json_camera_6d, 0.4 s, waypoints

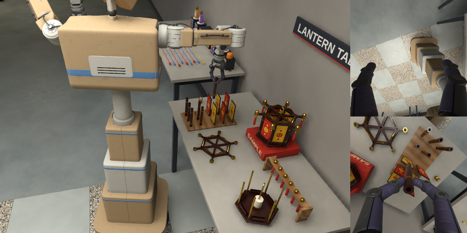R 251 -219 1724, -3 79 62, -72 -44 53, 11, tips 0 -14 146, 0 14 146. L -549 -482 1663, -2 79 61, 100 4 -2, 126, tips 0 75 146, 0 -74 147. Base. Camera 1231, 2 -79 -62
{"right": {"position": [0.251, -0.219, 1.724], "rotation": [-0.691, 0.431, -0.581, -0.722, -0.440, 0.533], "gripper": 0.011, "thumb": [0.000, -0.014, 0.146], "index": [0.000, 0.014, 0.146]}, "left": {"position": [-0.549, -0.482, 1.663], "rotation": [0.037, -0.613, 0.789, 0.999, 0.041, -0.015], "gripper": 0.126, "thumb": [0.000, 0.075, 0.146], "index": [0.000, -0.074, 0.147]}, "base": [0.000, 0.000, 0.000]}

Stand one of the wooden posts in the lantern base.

{"right": {"position": [0.254, -0.218, 1.724], "rotation": [-0.691, 0.430, -0.581, -0.722, -0.443, 0.531], "gripper": 0.000, "thumb": [0.000, -0.003, 0.142], "index": [0.000, -0.001, 0.139]}, "left": {"position": [-0.546, -0.482, 1.662], "rotation": [0.037, -0.615, 0.788, 0.999, 0.043, -0.014], "gripper": 0.126, "thumb": [0.000, 0.075, 0.146], "index": [0.000, -0.074, 0.147]}, "base": [-0.065, -0.029, -0.191]}
